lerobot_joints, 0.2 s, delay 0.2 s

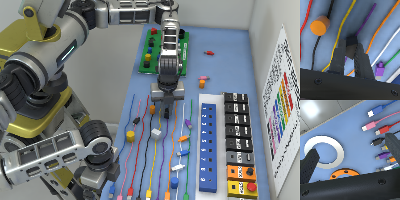R joints 104 72 -94 115 -82 96 -136, 380 -315 982, 0 0 -100, 0 100 0, 110. L joints 85 36 -93 108 85 -86 9, 406 110 877, 0 0 -100, 90 44 0, 15. Torso joints 378. Base. Camera 680 -759 1800, -26 68 -69, 93 36 0
{"right_j1.pos": 103.5, "right_j2.pos": 71.6, "right_j3.pos": -93.9, "right_j4.pos": 115.0, "right_j5.pos": -82.4, "right_j6.pos": 96.3, "right_j7.pos": -136.4, "right_grip.pos": 100, "left_j1.pos": 85.3, "left_j2.pos": 35.5, "left_j3.pos": -93.1, "left_j4.pos": 108.2, "left_j5.pos": 84.6, "left_j6.pos": -85.7, "left_j7.pos": 8.9, "left_grip.pos": 14, "t1.pos": 377.5, "forward.pos": 0.0, "left.pos": 0.0, "turn_left.pos": 0.0}

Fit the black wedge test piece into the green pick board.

{"right_j1.pos": 103.6, "right_j2.pos": 71.6, "right_j3.pos": -93.9, "right_j4.pos": 115.1, "right_j5.pos": -82.3, "right_j6.pos": 96.3, "right_j7.pos": -136.3, "right_grip.pos": 100, "left_j1.pos": 89.1, "left_j2.pos": 38.8, "left_j3.pos": -89.9, "left_j4.pos": 111.5, "left_j5.pos": 89.2, "left_j6.pos": -89.8, "left_j7.pos": 5.3, "left_grip.pos": 0, "t1.pos": 377.6, "forward.pos": 0.0, "left.pos": 0.0, "turn_left.pos": 0.0}
